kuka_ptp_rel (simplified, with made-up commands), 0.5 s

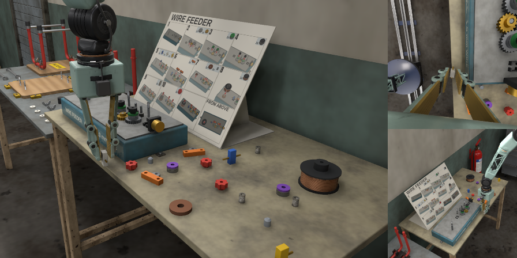R joints -19 43 116 0 21 119, 678 226 868, 0 0 -100, 98 -18 0, 24. Torso joints 157. Base. Camera 309 -644 1308, 57 73 -38, 79 -61 1

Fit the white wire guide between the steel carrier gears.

GRIP(0.3)
